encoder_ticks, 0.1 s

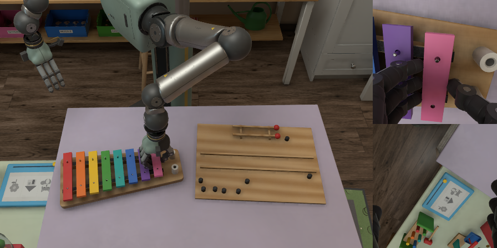R joints 131 3 -110 92 -71 41 88, 483 40 204, 0 0 -100, 0 100 0, 126, tips 0 -75 145, 23 74 147, 0 74 147, -23 74 147. L joints 16 116 -28 121 -65 16 86, 344 517 66, 4 -3 -100, -88 48 -5, 27, tips 0 23 145, 23 -22 147, 0 -22 147, -23 -22 146. Torso joints 591. Base. Camera 734 1154 1210, -39 -48 -79, -78 63 1
3541,2080,796,3091,1240,2510,3054,126,0,-75,145,23,74,147,0,74,147,-23,74,147,2233,3368,1724,3423,1308,2234,3030,27,0,23,145,23,-22,147,0,-22,147,-23,-22,146,591,0,0,2048

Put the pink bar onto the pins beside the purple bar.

3541,2080,796,3092,1240,2509,3054,126,0,-75,145,23,74,147,0,74,147,-23,74,147,2236,3371,1722,3426,1308,2236,3030,28,0,24,144,23,-22,147,0,-22,146,-23,-23,146,591,0,0,2048
